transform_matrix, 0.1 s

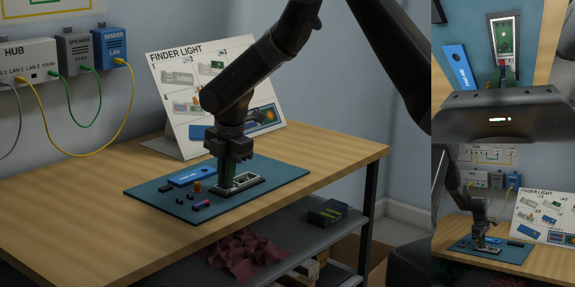R 603 203 29, 9 2 -100, -96 -27 -9, 9. Camera -533 878 602, 82 -47 -34, -50 -87 0
matrix: 0.274 -0.958 0.090 0.603 -0.962 -0.273 0.022 0.203 0.004 -0.093 -0.996 0.029; gripper: 0.009

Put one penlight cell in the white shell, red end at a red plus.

matrix: 0.274 -0.957 0.090 0.603 -0.962 -0.273 0.022 0.203 0.004 -0.093 -0.996 0.029; gripper: 0.024
